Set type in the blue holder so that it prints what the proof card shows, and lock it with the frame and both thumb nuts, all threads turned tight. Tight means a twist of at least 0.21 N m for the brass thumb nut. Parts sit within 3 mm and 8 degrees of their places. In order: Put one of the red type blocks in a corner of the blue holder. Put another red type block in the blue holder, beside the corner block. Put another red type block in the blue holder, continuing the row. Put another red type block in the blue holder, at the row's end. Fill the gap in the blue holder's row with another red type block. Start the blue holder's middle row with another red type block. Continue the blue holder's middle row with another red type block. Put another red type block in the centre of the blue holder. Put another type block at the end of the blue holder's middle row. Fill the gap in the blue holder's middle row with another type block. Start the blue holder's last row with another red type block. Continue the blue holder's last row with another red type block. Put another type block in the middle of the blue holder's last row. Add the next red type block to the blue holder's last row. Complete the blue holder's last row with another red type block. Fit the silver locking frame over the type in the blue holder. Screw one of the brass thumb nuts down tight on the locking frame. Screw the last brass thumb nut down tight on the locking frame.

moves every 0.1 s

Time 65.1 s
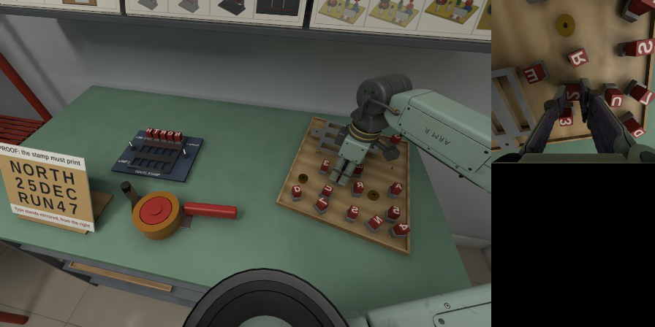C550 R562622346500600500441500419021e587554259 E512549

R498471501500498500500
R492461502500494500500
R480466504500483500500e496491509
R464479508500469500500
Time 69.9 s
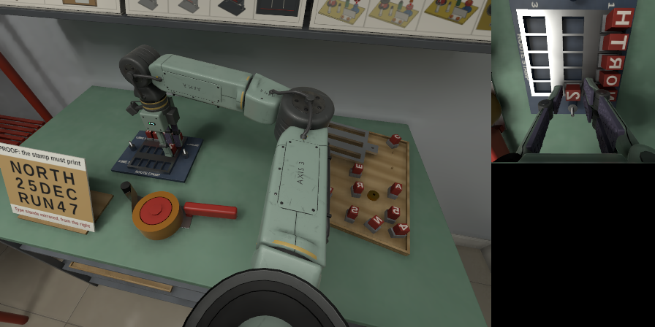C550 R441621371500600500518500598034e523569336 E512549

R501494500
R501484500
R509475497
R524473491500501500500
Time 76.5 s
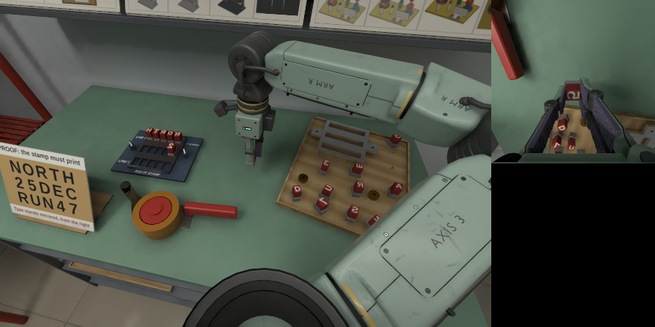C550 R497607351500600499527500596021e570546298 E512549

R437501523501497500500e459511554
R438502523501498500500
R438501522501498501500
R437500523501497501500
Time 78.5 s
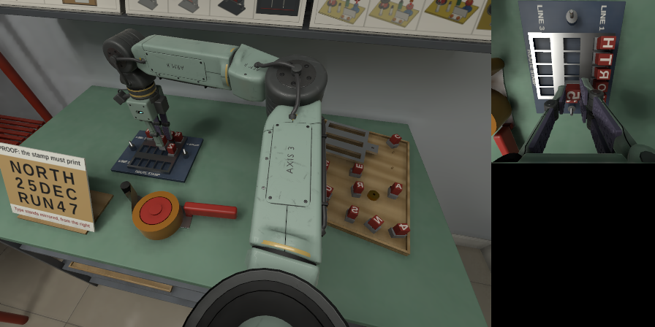C550 R435615373500600500518500598021e517554335 E512549

R500509499
R500506499
R500506499
R500507499
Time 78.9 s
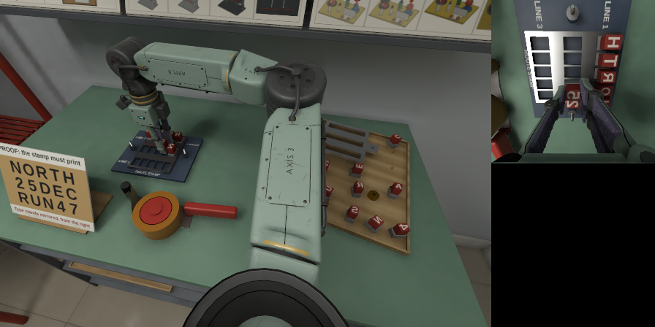C550 R435618373500600500518500598021e517556335 E512549

R500508499
R500508499
R500505500
hold
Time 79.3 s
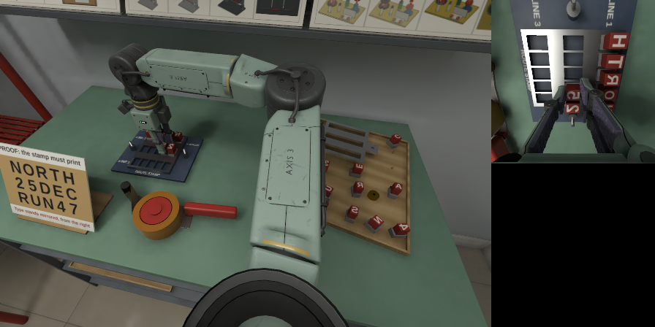C550 R435621372500600500518500598021e517557335 E512549

hold
R500500500500500500513
hold
hold
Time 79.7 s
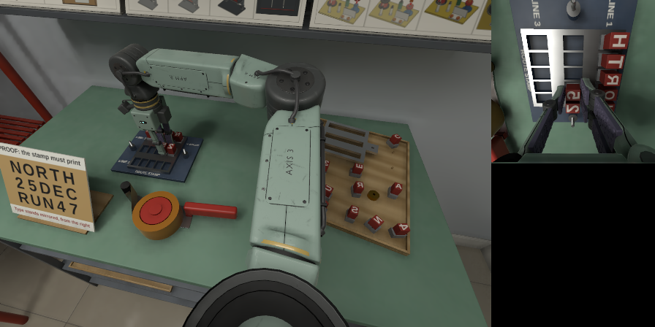C550 R435621372500600500518500598027e517557335 E512549

hold
R500498500
R500489500
R502478499500502500500
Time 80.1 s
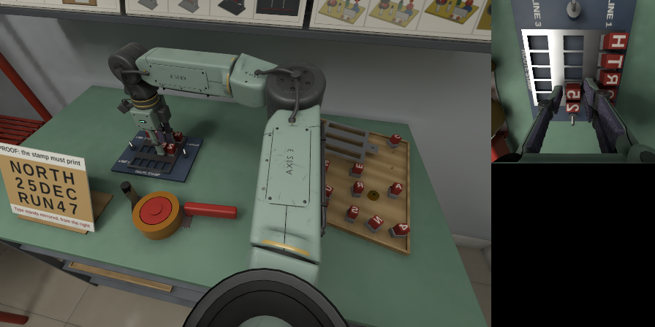C550 R435619372500600500518500598034e517556335 E512549

R514473494500512500500
R529476488500525500500
R541484484500535500500
R548493481500541500500e546486479
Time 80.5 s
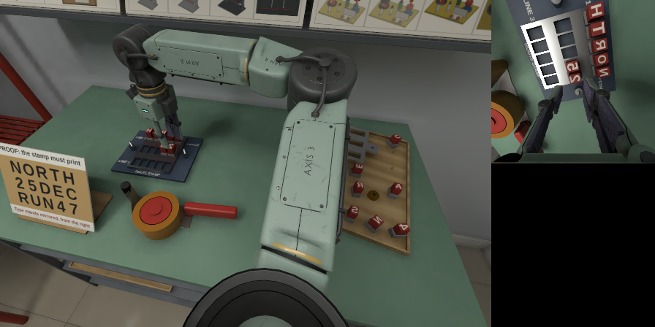C550 R446610368500600501548499588034e528549330 E512549

R551499479499544500500e550500479
R552500479499545500500e549502476
R551501479499544500500e546501473
R551500479499544500500e545504470
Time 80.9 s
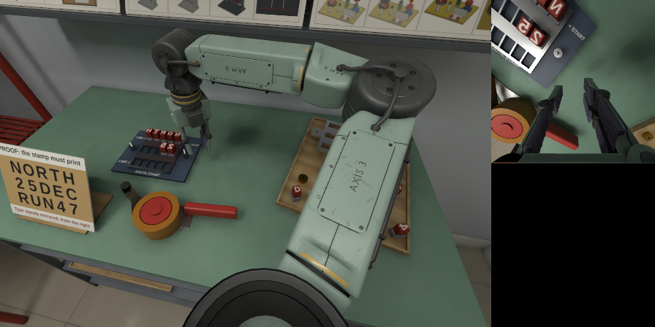C550 R467610359500600501591500542034e549548320 E512549

R551500479499544500500e543502466
R552501479499544499500e539494461
R551500479499544499500e536496460
R552500479499545500500e537508459
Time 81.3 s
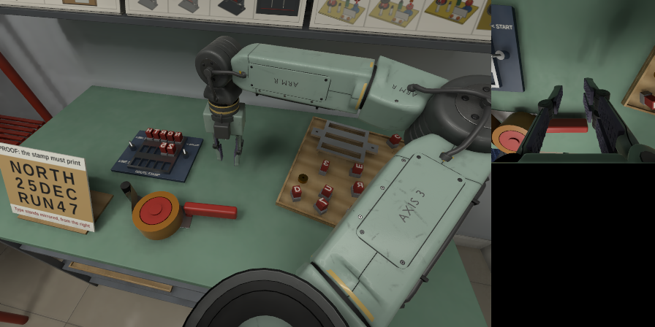C550 R488609351500600501598500480034e566547304 E512549

R552500480499544500500e534506455
R551501480499544500500e528497451
R551500479499544500500e523491447
R550500479499543500500e519491447
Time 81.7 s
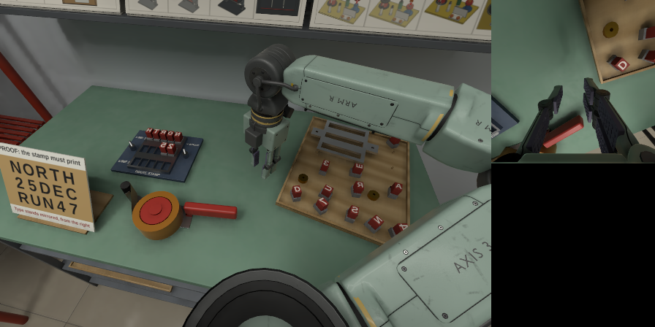C550 R510609342499600500566501425034e579547283 E512549

R547501481499541499500e518503453
R541503483499535499500e515513463
R531507488500527500500e510511471
R522509491500519500500e505504479
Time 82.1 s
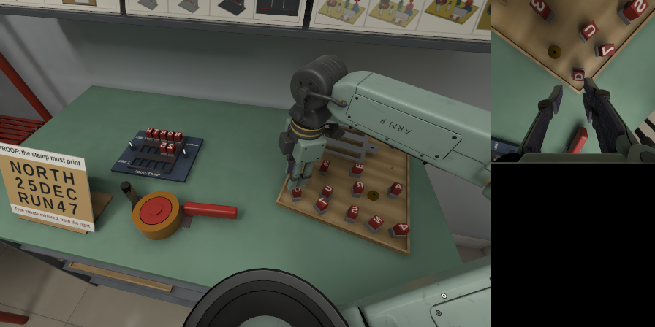C550 R527611335499600500520500402034e585550265 E512549

R511506495499510499500e502501491
Re500499499
hold
hold
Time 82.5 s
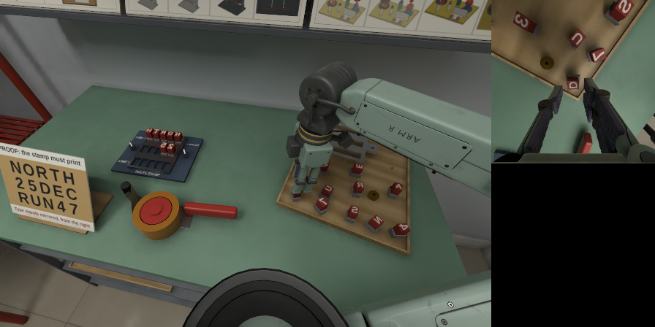C550 R530612334500600500511500401034e586550263 E512549

R500509500500497500500
R500518500500495500500
R500521500500496500500
R500519500
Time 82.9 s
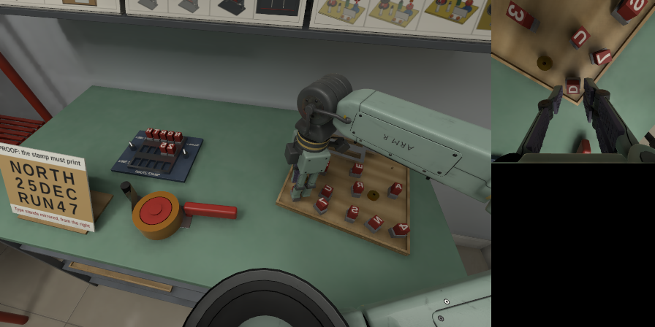C550 R530618334500600499515499401034e586553263 E512549

R500514500
R500509500
R500504500
hold
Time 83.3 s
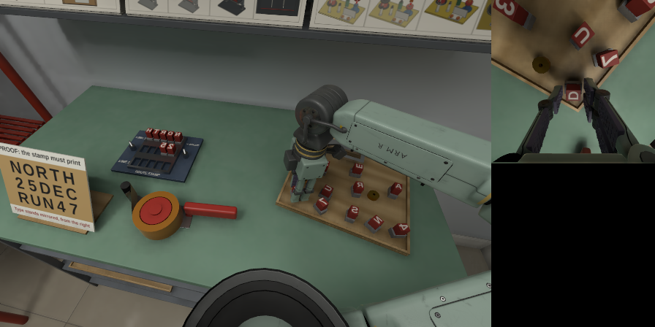C550 R530622334500600500516500401034e587555264 E512549

hold
hold
R500500500500500500483
hold
hold
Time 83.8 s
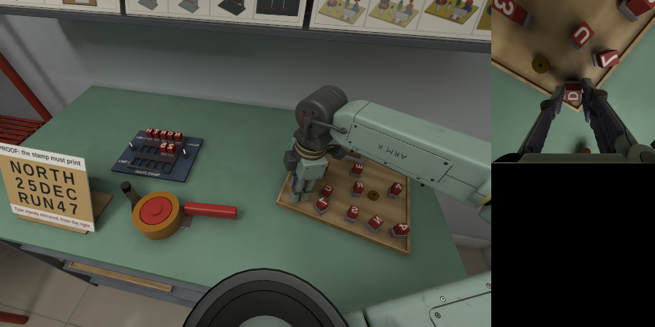C550 R530623334500600500516500401025e587555264 E512549

hold
hold
hold
R500494500500500500494
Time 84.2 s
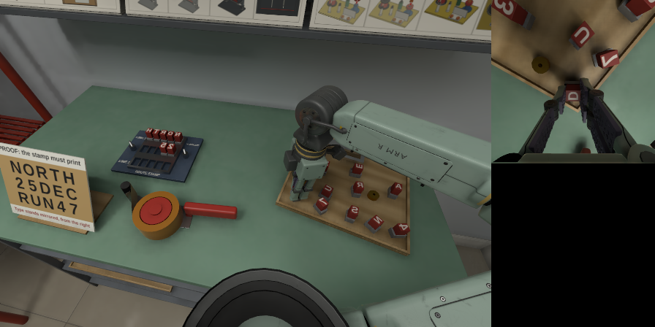C550 R530623334500600500516500401021e587555264 E512549

R500484500
R498471501500498500500
R494462503500495500500
R482465508500485500500
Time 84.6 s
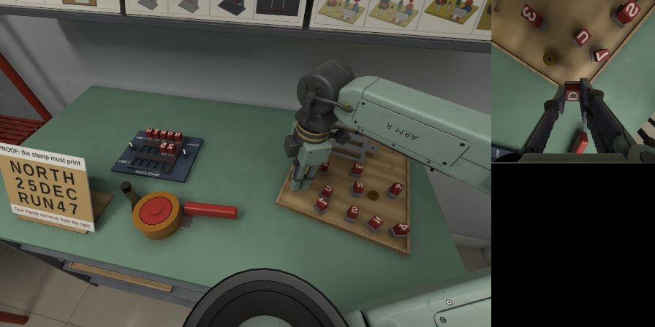C550 R528610335500600500521500402021e585550264 E512549

R465480514500472500500e491499537
R452493519500462500500
R448499521500459500500
R449501520500460500500
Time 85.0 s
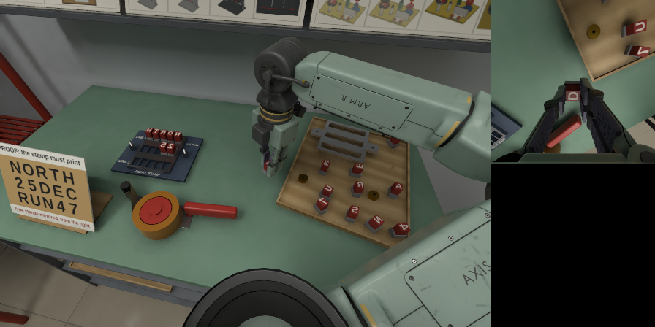C550 R509606342501600500568499427021e580550283 E512549

R449501520500460501500
R449501521500459501500
R449501521501459501500
R448501521501459501500
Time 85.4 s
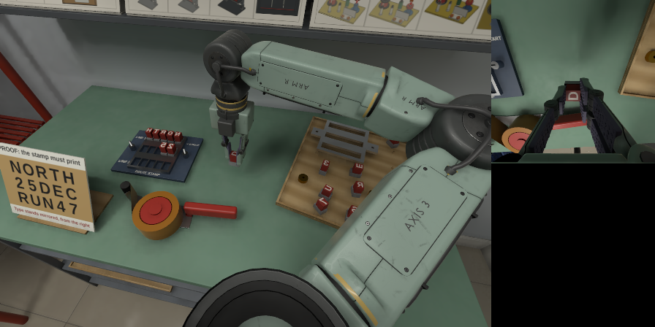C550 R487607351500600499598500478021e567552305 E512549

R450501520501461500500e462511543
R449501521501460500500
R449502521501459501500
R449501520500459501500
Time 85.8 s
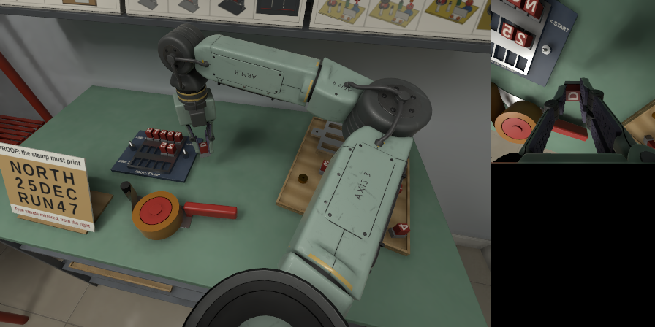C550 R466607359500600499593500536021e550557322 E512549

R449501520500460501500
R449501521501459501500
R451501521501460501500
R452501520501461500500
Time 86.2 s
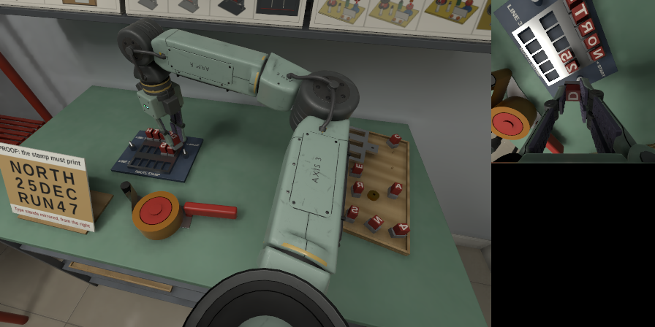C550 R444607368500600499557501582021e529559333 E512549

R455502519501464500500
R463502516501471501500
R472502512501478501500
R484502508501486501500
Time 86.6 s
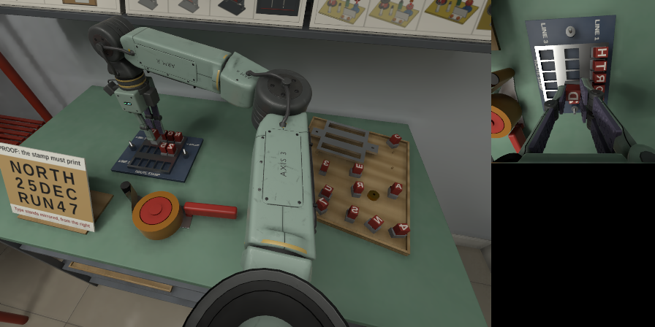C550 R430608374500600499521501598021e512561337 E512549

R493501504
R499500501
hold
hold
hold
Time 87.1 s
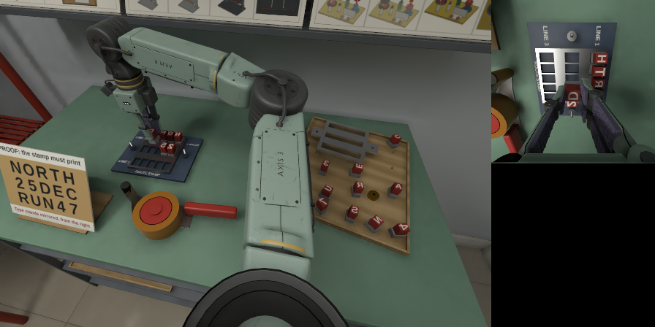C550 R429609374500600500519500598021e510561337 E512549

R500511500
R500521500
R500522500
R500515499
